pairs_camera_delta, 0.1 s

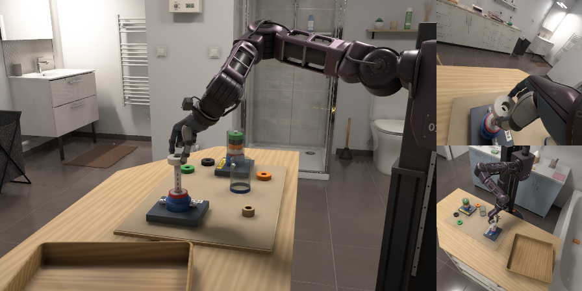R -98 25 925, -25 96 11, -57 -24 79, 26, tips 14 12 104, 13 63 105, 5 38 53, -9 36 47, -18 35 43. Base. Camera 1282, 0 -96 -29

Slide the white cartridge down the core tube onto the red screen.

position x=+0 y=+8 z=+2 grip=-15 thumb thumb_x=+1 thumb_y=+14 thumb_z=-2 index index_x=+1 index_y=-13 index_z=-2 middle middle_x=+0 middle_y=+0 middle_z=+0 ring ring_x=+0 ring_y=+0 ring_z=+0 little little_x=+0 little_y=+0 little_z=+0 | base forward=+0 left=+0 turn_left=+0.0
